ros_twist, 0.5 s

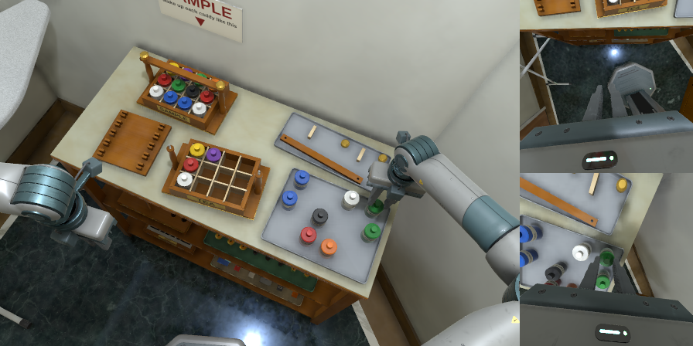R 596 -457 82, 0 0 -100, -17 -98 0, 30. L 392 179 248, 0 0 -100, -23 -97 0, 17. Base. Camera 175 -137 1087, 43 0 -90, 7 -100 3

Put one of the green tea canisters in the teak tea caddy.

right_twist: {linear: {x: 0.001, y: 0.000, z: -0.015}, angular: {x: 0.00, y: 0.00, z: 0.00}}
right_gripper: {position: 0.031}
left_twist: {linear: {x: 0.000, y: 0.000, z: 0.000}, angular: {x: 0.00, y: 0.00, z: 0.00}}
left_gripper: {position: 0.017}
cmd_vel: {linear: {x: 0.000, y: 0.000}, angular: {z: 0.000}}
